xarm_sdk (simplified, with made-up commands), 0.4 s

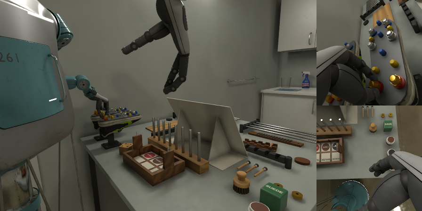R 412 -6 424, -72 23 -65, 69 19 -70, 96, tips 15 -12 123, 21 106 124, 4 106 125. L 28 565 186, -1 0 -100, -40 -92 0, 2, tips 12 -34 124, 22 -58 126, 7 -44 67. Base. Camera 482 -394 416, -13 97 -18, 99 13 -4
right.set_servo_cartesian([411.9, -5.9, 423.7, -133.3, -17.3, 88.0])
right.set_gripper_position(850)
right.move_thumb(15.0, -12.1, 123.1)
right.move_index(21.2, 105.7, 124.2)
right.move_middle(4.0, 106.3, 125.3)
left.set_servo_cartesian([28.3, 564.9, 185.9, -180.0, 0.6, -23.5])
left.set_gripper_position(19)
left.move_thumb(12.4, -33.7, 123.7)
left.move_index(21.6, -57.6, 125.6)
left.move_middle(6.6, -44.1, 67.0)
base.move(0.0, 0.0, 0.0)

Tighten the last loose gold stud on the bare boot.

right.set_servo_cartesian([412.5, -5.9, 423.3, -133.3, -17.2, 88.0])
right.move_thumb(15.0, -12.0, 123.1)
right.move_index(21.2, 105.6, 124.3)
left.set_servo_cartesian([29.5, 565.4, 185.8, -180.3, 0.1, -61.5])
left.set_gripper_position(0)
left.move_thumb(19.6, -54.1, 116.7)
left.move_index(19.5, -37.6, 116.6)
left.move_middle(6.6, -44.6, 63.0)
